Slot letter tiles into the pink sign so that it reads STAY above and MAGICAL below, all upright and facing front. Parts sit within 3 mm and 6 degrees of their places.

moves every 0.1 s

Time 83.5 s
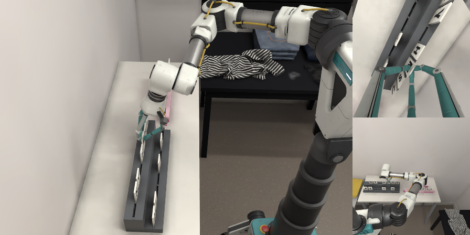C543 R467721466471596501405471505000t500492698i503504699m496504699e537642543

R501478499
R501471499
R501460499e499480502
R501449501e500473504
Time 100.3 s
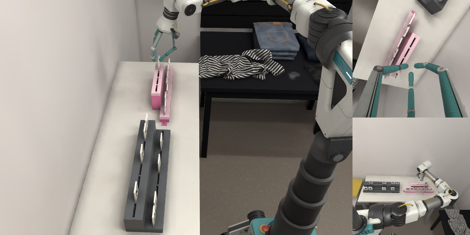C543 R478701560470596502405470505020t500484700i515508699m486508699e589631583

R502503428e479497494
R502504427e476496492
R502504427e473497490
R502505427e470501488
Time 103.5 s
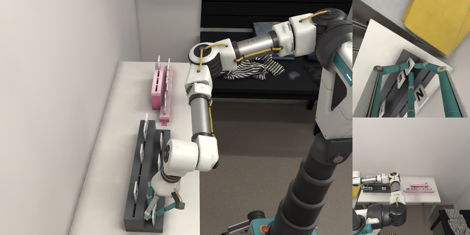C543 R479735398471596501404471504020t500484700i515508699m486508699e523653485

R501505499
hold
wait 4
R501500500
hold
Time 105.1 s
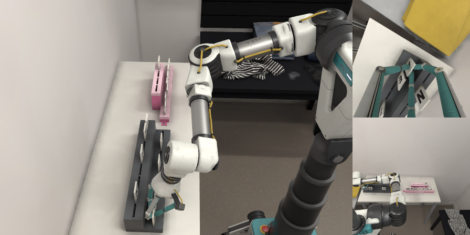C543 R479736398471596501405471504008t500488700i508505700m492505700e524654485

Ri495497500m504497500
Ri495497500m505497500
Rt500512496i486491493m514492493
Rt500524490i472483483m528484484
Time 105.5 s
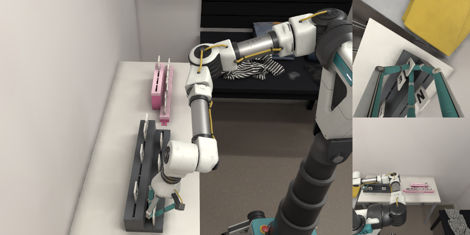C543 R479736398471596501405471504003t500488699i505503700m495503700e524654485

Rt500533484i461477473m539478474
R501497499t500531485m537478475
R501493499t500530486i462478475m537478475
R501488499
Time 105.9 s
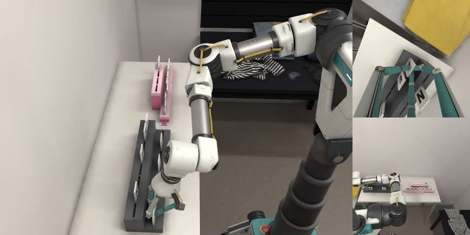C543 R479736398471596501404471504000t500491697i503503699m496503699e524653485

R501484499m537478476
R501479499e497488502
R501473499e496484502
R501463500e495479503
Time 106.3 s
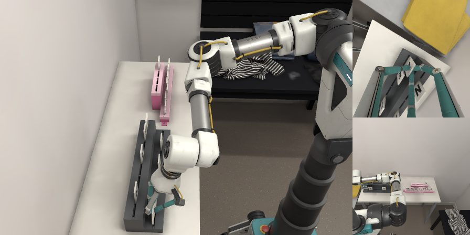C543 R479729398470596501405470505000t500491697i503503699m496503699e523650486

R501453501e495475504
R501446510e495472513
R501448525e496473527
R501458544e498478543
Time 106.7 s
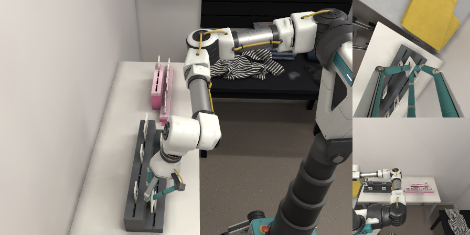C543 R479715399470596501405470504000t500491697i503503699m496503699e521641490

R501469557
R501479565
R502486567
R502490568e515494563
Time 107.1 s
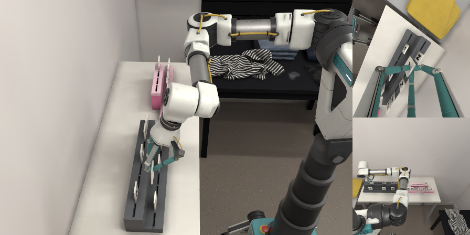C543 R479705419470595500405470505000t500491697i503503699m496503699e523637510

R501492568e519493563
R501492568
R501493568
R501493567
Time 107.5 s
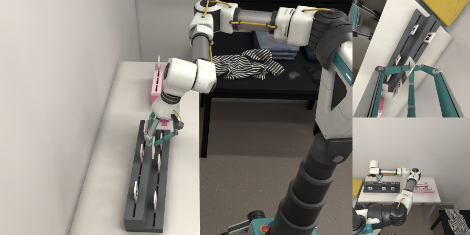C543 R479702445470595500405470505000t500491697i503503699m496503699e530635532

R501493567
R501493568e535495553
R501493568e537493550
R502493568e539493547
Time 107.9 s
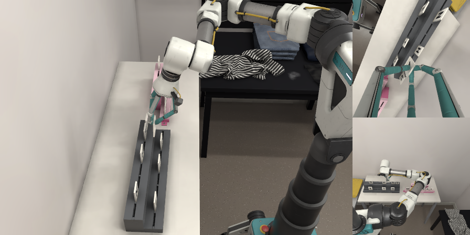C543 R479700469470596501405470505000t500491697i503503699m496503699e541634550

R502494568e541494544
R501494568501500500500
R501494568
R501495568
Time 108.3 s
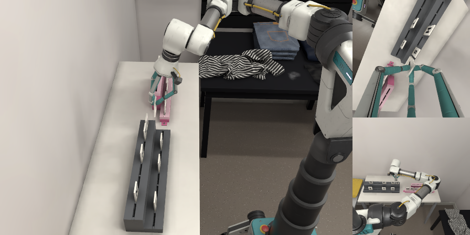C543 R479699492470596501405470504000t500491697i503503699m496503699e555632565

R501495568
R501495568
R501495568
R502496568
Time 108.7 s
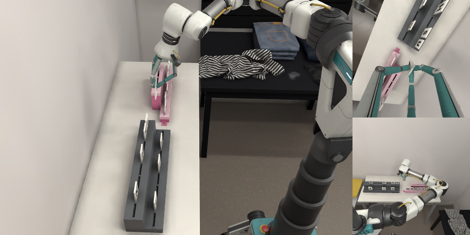C543 R479698516471596501405471504000t500491697i503503699m496503699e569632575

R501497568
R501498568
R501499568
R501501568
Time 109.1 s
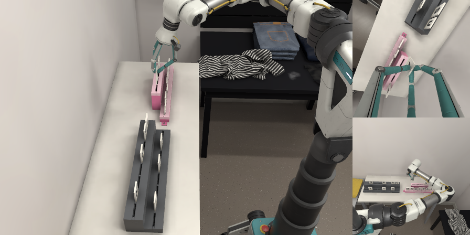C543 R478697539471596501405471504000t500491697i503503699m496503699e582631580

R501503568501501500500
R501507566
R502512563
R502518553
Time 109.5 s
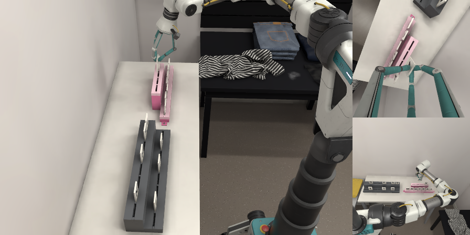C543 R478700562471596501404471505000t500491697i503503699m496503699e589631583

R502525537
R501527520
R501524507e500501500
R501517501
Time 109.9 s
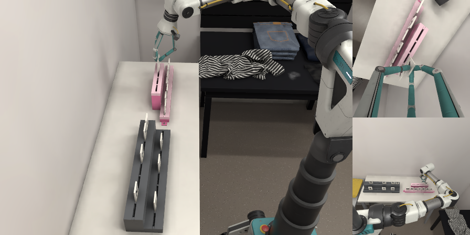C543 R478709572471596502404471505000t500491697i503503699m496503699e591632583

R501511498
R501506498
hold
hold
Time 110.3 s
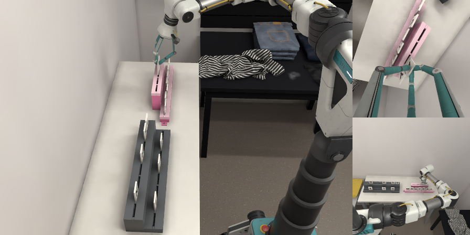C543 R478712572471596502404471505000t500491697i503503699m496503699e591632583

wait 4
R502498498
hold
hold
hold
R501499498
R501501497
R501503497
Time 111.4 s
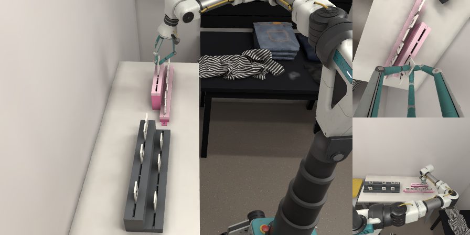C543 R478712572471596502405471505000t500491697i503503699m496503699e591632583

R501505498
R500507499
R500508499
R499509499
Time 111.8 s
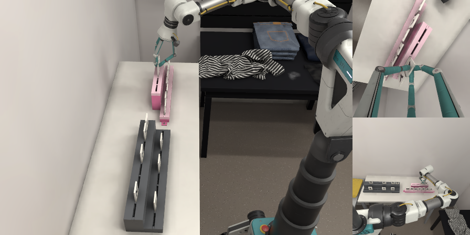C543 R478715572471596502404471505000t500491697i503503699m496503699e590632583

R499508499
hold
hold
hold
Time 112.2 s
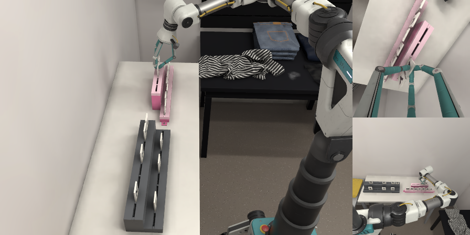C543 R478718572471596502404471505000t500491697i503503699m496503699e589633583

hold
R501499499t500526489i466479478m533480479
R501500499t500513495i483489489m517489490
R501499499t500498500i503501498m497501498
R501498498t500493502i511505500m490505500
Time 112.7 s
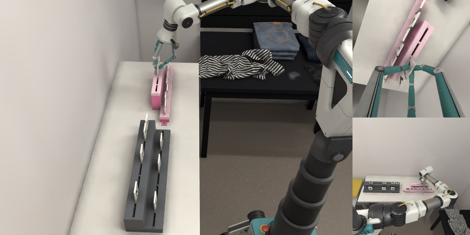C543 R478718572471596502404471505004t500489698i505504698m495504698e589633583

R500494498t500492502
R500490498t500493502i509504502m491504502
R501483499t500498501i503501501m497501501
R501477499t500501500
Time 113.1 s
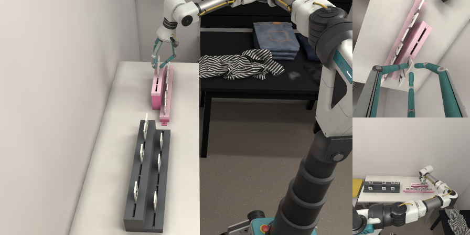C543 R477715572471596502405471505022t500482700i515508700m485508699e589632583

R502469499
R501464496i499500500
R502465481
R502470463499499500500
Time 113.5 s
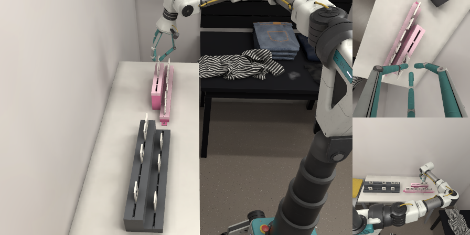C543 R477704569471596502405470505020t500483700i514508700m486508699e590631583

R503480445
R503489435
R503496430
R504500429e477499493
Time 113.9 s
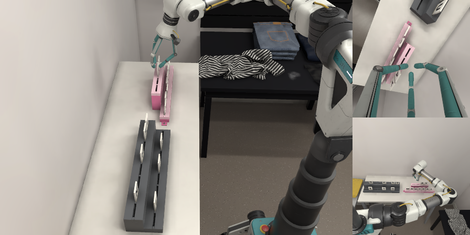C543 R478700548470596501405470504020t500483700i514508700m486508699e586631582

R503502429
R504503429
R504504429
R504506429
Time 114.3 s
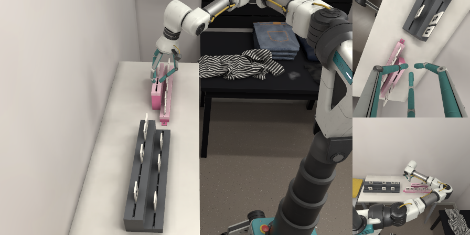C543 R479702524471596501405470504020t500483700i514508700m486508699e576632578

R503507430e464504481
R503507430
R503508430
R504509429
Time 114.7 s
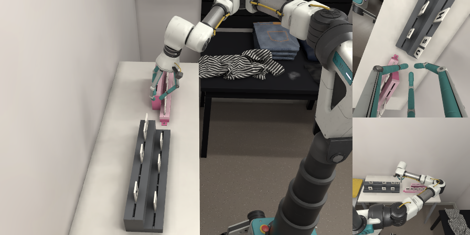C543 R480705501471596501405471504020t500483700i514508700m486508699e563633570

R504511430
R504513430
R504515431e462511463
R504518432e464512461
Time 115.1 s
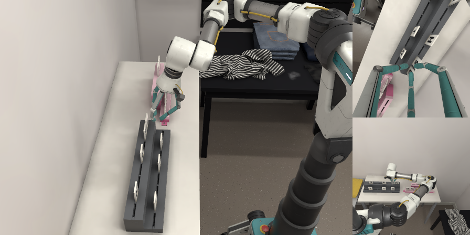C543 R481710477471596501404471504020t500483700i514508700m486508699e548638558

R503521433e465513457
R503525436e469517457
R503532444
R503538455
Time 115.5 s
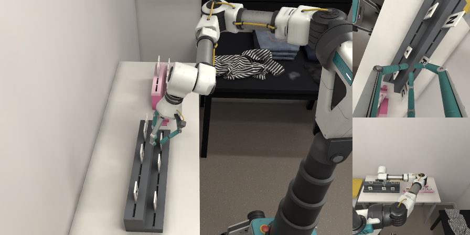C543 R482719457471596501404471504020t500483700i514508700m486508699e537643542

R503542472
R502540486
R501533496
R501524499
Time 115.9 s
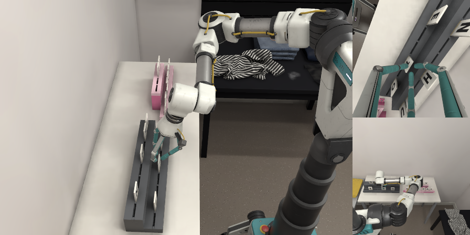C543 R482732452471596501404471504020t500483700i514508700m486508699e535651536

R501516499
R502510499
hold
hold
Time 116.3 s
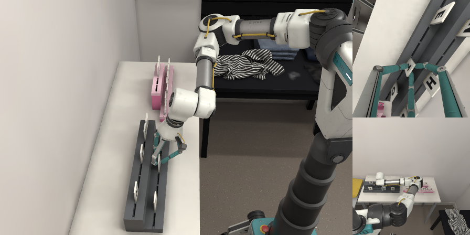C543 R482736452471596501404471504020t500483700i514508700m486508699e535654536

hold
hold
Rt500502500i498499500m501499500
Rt500505500i495497500m504498500
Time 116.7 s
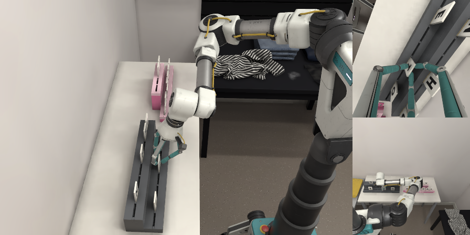C543 R482736452471596501405471504018t500485700i513508700m486508699e535654536

Rt500505500m504498500
Rt500505500i495497500m504498500
Rt500505500i495497500m504498500
Rt500501500i495497500m504497500
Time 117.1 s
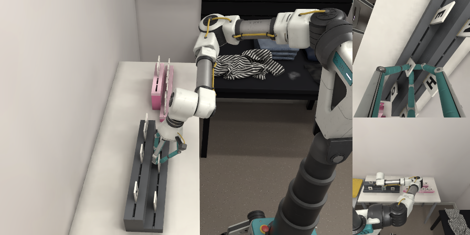C543 R482736452471596501405471504008t500490700i508505700m491506700e535654536

Ri495496500m505497500
Ri495496499m505497499
Rm505497499
Rt500511496i487492494m512493495
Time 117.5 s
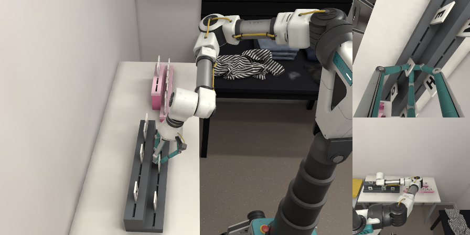C543 R482736452471596501405471504004t500488700i505503701m494504700e535654536

Rt500523490i473484485m526485486
Rt500534484i460477474m538478476
Ri460476474m538477476
R501496499i461476474m537477476e499495501
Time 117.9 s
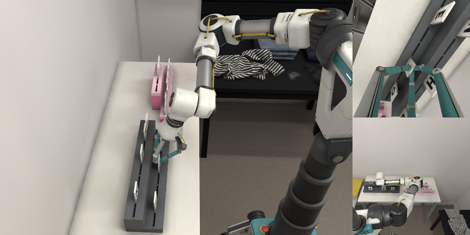C543 R482736452471596501404471504000t500492698i503504700m496504699e535654536

R500492499
R500486499
R501483499
R501477499
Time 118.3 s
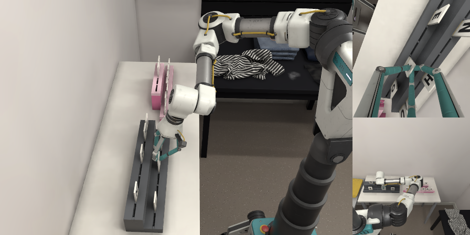C543 R482733452471596501404471504000t500492698i503503700m496504699e535651536

R501472500
R501465508
R501461519
R500461536e516475533
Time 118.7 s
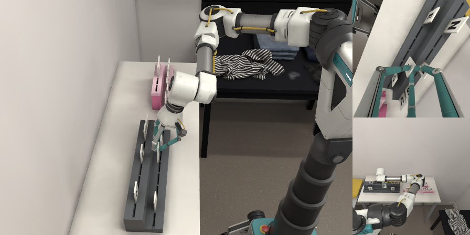C543 R482721455470596501405470504000t500492698i503504700m496504699e535646539

R499466549
R499471559
R499475562
R499477563
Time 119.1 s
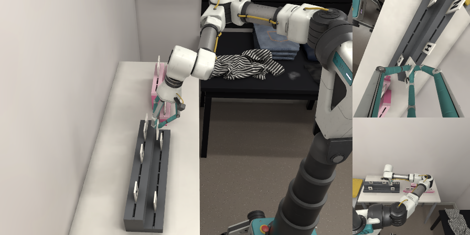C543 R481711475470596500405470504000t500492698i503504700m496504699e544639553

R499479564e539485540
R499482564e540487537
R499483565501501500500e542488535
R499486565e542490532
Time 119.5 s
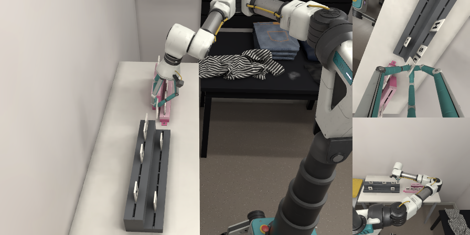C543 R480706494470596501405470504000t500492698i503503700m496504699e557635566

R499487565e542491529
R499489565e541492526
R499489566
R499491566
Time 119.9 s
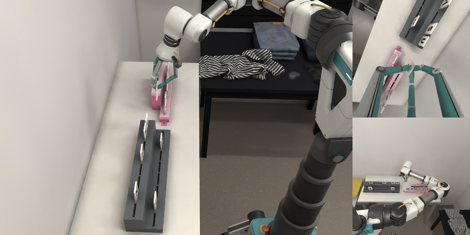C543 R479702520471596501405471505000t500492698i503503700m496504699e571632575

R499493566
R499495566
R498497566
R499500565
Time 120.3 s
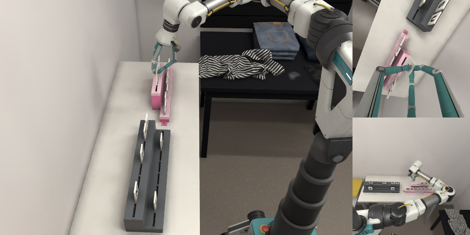C543 R478701543471596501405471505000t500492698i503503700m496504699e582631580

R499504561
R500513547
R500521530
R501524513
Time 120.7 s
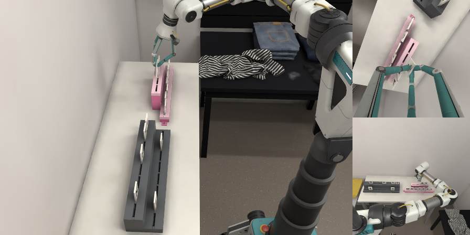C543 R478706558471596501404471505000t500492698i503503700m496504699e588631582

R501521503
R501514500
R501509499
R501505499
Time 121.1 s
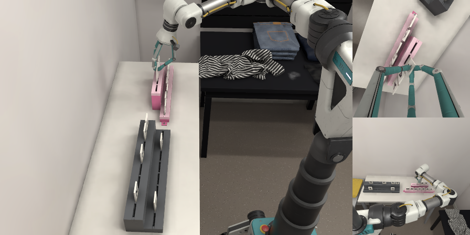C543 R478712559471596501405471505000t500492698i503503700m496504699e588633582

hold
hold
hold
R502499497
R502500497
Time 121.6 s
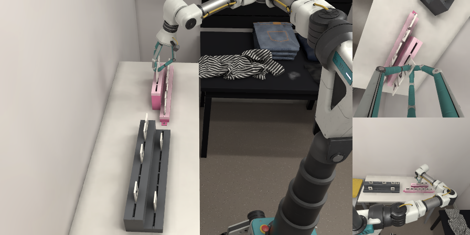C543 R478712559471596501405471505000t500492698i503503700m496504699e588633582

R502504497
R501507498e499498500
R501509499
R500509499
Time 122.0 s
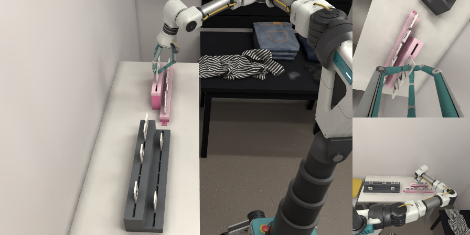C543 R478715559471596501405471505000t500492698i503503700m496504699e587633582

R499508499
R499508499
R499505499
hold
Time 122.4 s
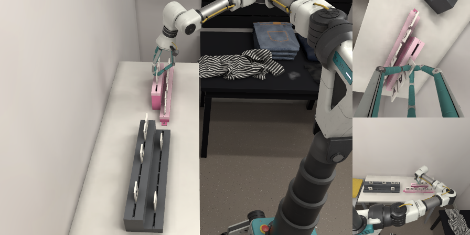C543 R477718559471596501405471505000t500492698i503504700m496504699e586633582

hold
Ri462476475
Rt500521491i472482483m526483484
Rt500505498i494495494m506495495
R500499499t500493501i509503499m491503500
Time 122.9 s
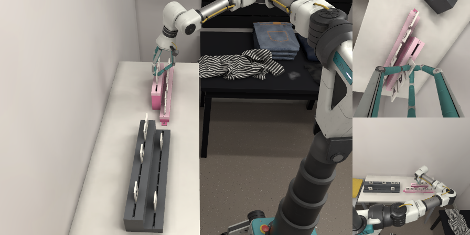C543 R477718559471596501405471505002t500491698i504504699m495504698e586633582

R500496499t500492502i511504500m490504501
R500491498t500492502i510504502
R501483498t500496501m495502501
R502476499t500499500i501501500
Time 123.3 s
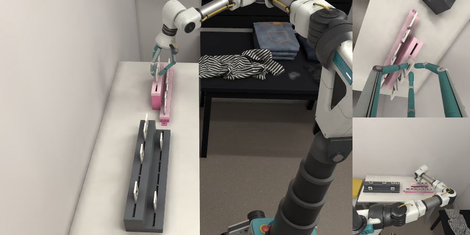C543 R477715559471596501405471505021t500482700i515508700m486508699e586633582

R502468499t500501500
R501463496
R499464479
R496470460m501500500
